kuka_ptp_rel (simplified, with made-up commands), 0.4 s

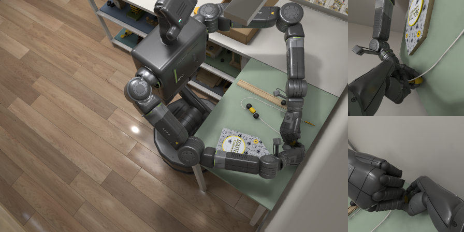R joints 60 6 -43 52 85 -57 3, 600 77 23, -38 66 -65, 87 50 0, 8, tips 15 30 124, 15 62 125, 6 43 67, -10 41 60, -21 40 54. L joints 94 39 -103 92 89 -25 -53, 599 79 57, 61 -4 -79, 5 100 -1, 0, tips 18 -40 107, 19 -52 108, 6 -45 63, -10 -43 56, -22 -42 51. Torso joints 232. Base. Camera 674 -471 1283, -40 23 -89, 73 66 -16

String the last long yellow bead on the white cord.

R: GRIP(0.0)
L: PTP_REL {A1 -1.13, A2 -0.21, A3 -0.09, A4 -0.54, A5 -0.59, A6 0.79, A7 -0.28}
